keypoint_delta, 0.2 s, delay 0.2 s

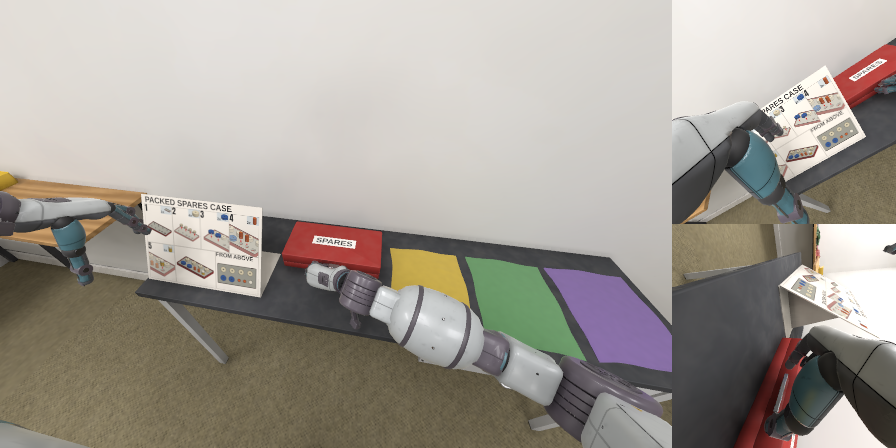R -29 635 477, 14 61 78, -98 -1 18, 56, tips 21 6 153, 22 110 154, 9 54 92. L -484 381 338, 0 100 0, -17 0 -98, 119, tips 21 13 152, 30 -130 154, 6 -130 154. Base. Head 10 42. Camera 1495, 0 67 74, 100 0 0

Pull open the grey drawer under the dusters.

R504471469504509489506506497t500500500i500500500m500500500 L500500500 B500500500
